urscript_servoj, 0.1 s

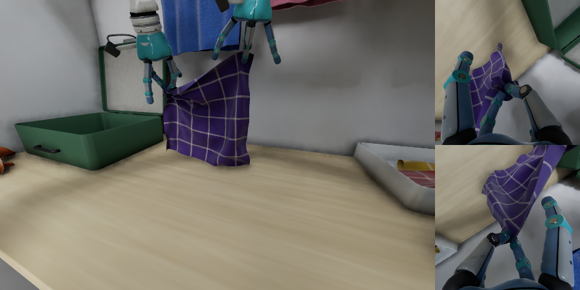R joints 116 28 -91 60 -79 73 -124, 617 -31 1107, 43 8 -90, 90 -2 43, 0, tips 0 1 123, 75 0 122, 0 7 126, -82 0 120. L joints 104 49 -88 79 -89 70 128, 625 183 1041, 42 -4 -91, 23 97 7, 0, tips 0 3 122, 75 0 122, 0 -10 122, -83 0 119. Torso joints 404. Base. Head 4 20. Camera 170 6 1037, 94 7 -34, 7 -100 0
servoj([2.0306, 0.4952, -1.5824, 1.0463, -1.3715, 1.2704, -2.1613]) # right
rq_move(255) # right
set_thumb([0.000, 0.001, 0.123]) # right
set_index([0.075, 0.000, 0.122]) # right
set_middle([0.000, 0.007, 0.126]) # right
set_ring([-0.082, 0.000, 0.120]) # right
servoj([1.8074, 0.8589, -1.5284, 1.3716, -1.5519, 1.2179, 2.2402]) # left
rq_move(255) # left
set_thumb([0.000, 0.003, 0.122]) # left
set_index([0.075, 0.000, 0.122]) # left
set_middle([0.000, -0.010, 0.122]) # left
set_ring([-0.083, 0.000, 0.119]) # left
set_torso([0.404])
set_base([0.000, 0.000, 0.0000])
set_head([0.0698, 0.3485])

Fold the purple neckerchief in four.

servoj([2.0282, 0.5482, -1.5864, 1.1756, -1.3617, 1.2826, -2.0953]) # right
rq_move(254) # right
set_thumb([0.000, 0.029, 0.098]) # right
set_middle([0.000, -0.036, 0.084]) # right
set_ring([-0.085, 0.000, 0.117]) # right
servoj([1.8004, 0.8618, -1.5319, 1.4214, -1.5431, 1.2329, 2.2701]) # left
set_thumb([0.000, -0.023, 0.100]) # left
set_middle([0.000, 0.026, 0.090]) # left
set_ring([-0.084, 0.000, 0.118]) # left
set_head([0.0705, 0.3467])
